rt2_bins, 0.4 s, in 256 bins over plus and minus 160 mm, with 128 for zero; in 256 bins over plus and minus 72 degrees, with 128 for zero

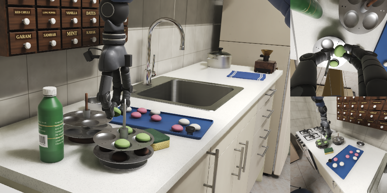R 653 -258 1039, -1 -1 -100, -28 -96 1, 24, tips 0 -22 175, 15 24 178, -15 24 178. Camera 501 608 1307, 7 -96 -25, -100 -9 4

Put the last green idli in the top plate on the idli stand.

0 138 158 104 128 128 127 240 128 128 128 128 128 128 128 128 128
